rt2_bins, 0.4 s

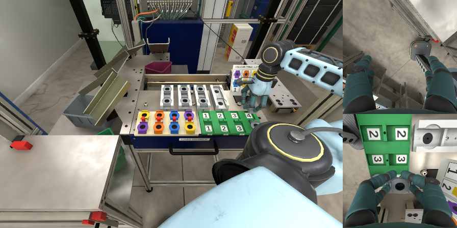R 214 -583 82, 0 0 -100, 75 -66 0, 7, tips 19 -14 128, 19 10 127, -19 28 131, -19 -28 131. L 326 464 448, 0 0 -100, 0 -100 0, 112, tips 19 66 131, 19 -66 131, -19 -66 131, -19 66 131. Base. Head -42 48. Camera 109 -53 504, 50 -45 -74, -67 -74 0

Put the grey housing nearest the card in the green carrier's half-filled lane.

0 127 126 118 128 128 128 240 128 128 128 128 128 128 128 128 128 128 128 128 128 128 128 128 128 128 0 128 128 128 128 128 128 128 128 128 128 128 128 128 128 128 128 128
